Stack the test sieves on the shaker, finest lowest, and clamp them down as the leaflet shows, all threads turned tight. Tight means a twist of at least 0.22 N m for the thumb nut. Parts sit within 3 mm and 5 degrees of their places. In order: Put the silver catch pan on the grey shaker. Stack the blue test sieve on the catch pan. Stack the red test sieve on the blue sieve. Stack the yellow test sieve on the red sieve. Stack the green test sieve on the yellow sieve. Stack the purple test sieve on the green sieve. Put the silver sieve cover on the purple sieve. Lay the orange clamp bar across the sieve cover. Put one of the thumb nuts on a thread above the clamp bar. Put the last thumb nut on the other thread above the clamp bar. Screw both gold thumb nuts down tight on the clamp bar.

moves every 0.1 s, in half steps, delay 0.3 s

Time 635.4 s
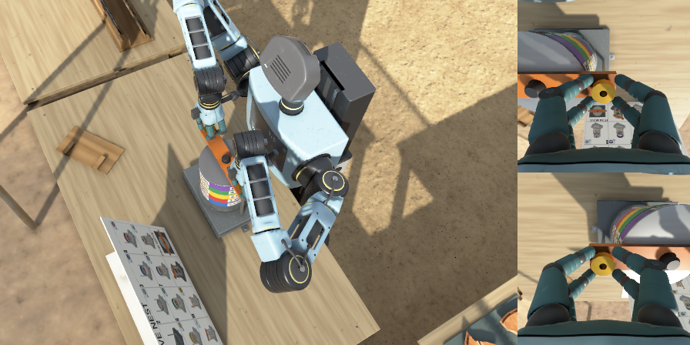C562 R487801442500600500551500414027t519478630i519521631m481523631r481478631e470736515 L513801397500600500547500412030t519522631i519477631m481477631r481522631e536772329

R502500501500426500500t500501500r500501500 L503500499500420500500
R502500501500386500500 L502500501500378500500e527466497
R502498501500362500500 L502498501500352500500
R502498501500352500500 L502498501500342500500
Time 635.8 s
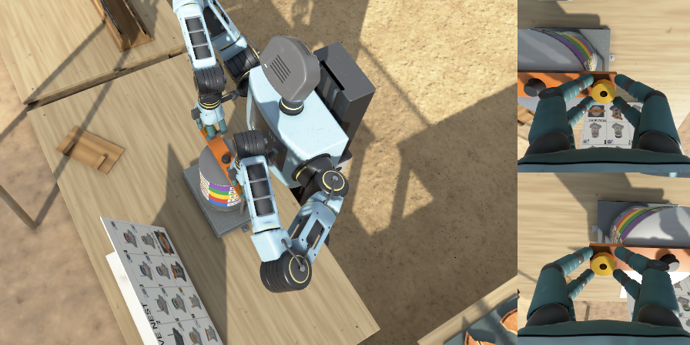C562 R487801442500600500562500422028t518478631i519522631m481521631r481478631e468737515 L513801397500600500560500420027t519522631i519479631m481478631r481522631e537771329

R502500501500350500500e463534488 L503498499499338502500e534460501
R502500501500350500500 L501498498500338500500
R502500501500350500500 L503498499500338500500e535460504
R502500501500348500500 L503498499500338500500
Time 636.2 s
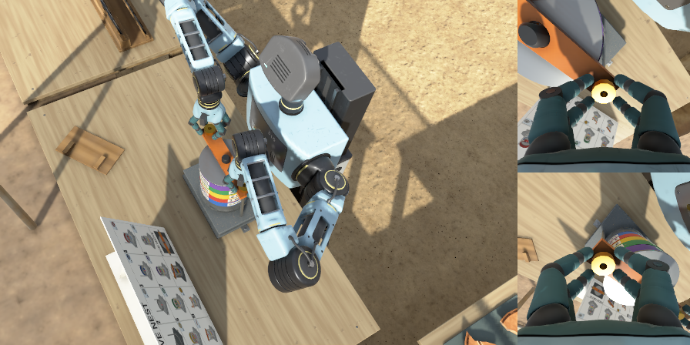C562 R487801442500600500599500488028t518478631i519522631m481521630r481478631e461743514 L513801397500600500599500490027t519522631i519479631m481478631r481522631e542765329

R502500501500348500500 L503498499500336500500e534460508
R502500501500348500500 L503500499500336500500
R502498501500348500500e473532487 L502500501500336500500
R502498501500348500500 L503498502500338500500
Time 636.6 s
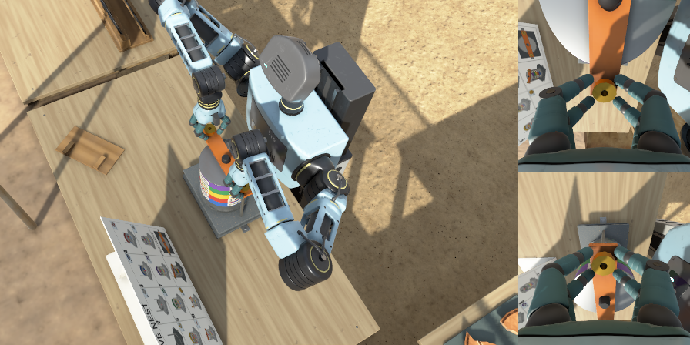C562 R487801442500600500576500565028t518478631i519522631m481521630r481478631e456748511 L513801396500600500571500571027t519522631i519479631m481478631r481522631e547759329

R502500501500348500500 L503498502498338499500e530460515
R502500501498350499500 L503498502498338499500
R502500501498350499500e478532485 L503498502498338499500
R502500501498350499500 L503498502498336499500
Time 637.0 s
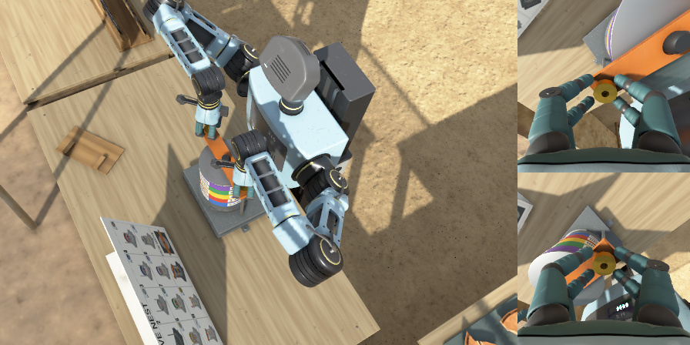C562 R487801442500600501503499600028t518478631i519522631m481521631r481478631e452754509 L513801396500600501489499599027t519522631i519479631m481478631r481522631e552753331

R503500502500348500500 L503500502499336502500e532462521
R503500502500348500500 L503500502497336501500
R502500501500348500500 L502498504500338500500
R502500501500348500500e484536479 L501498503500338500500e531462530
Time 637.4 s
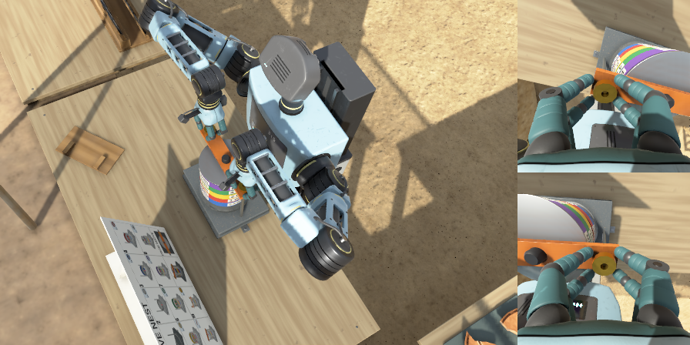C562 R487801442500600500429500570028t518478631i519522631m481521631r481478631e448759506 L513801396500600500416500554027t519522631i519479631m481478631r481522631e557747334

R500500500500348500500 L501498503500338500500e524472523
R502498501500348500500 L501498503500336500500e515480518
R502498501500348500500e493520489 L501498503500336500500i500501500m500501500e505490507
R502500501500348500500e497508498 L500500500500336500500t500490500i500510500m500510500r500490500e501494505
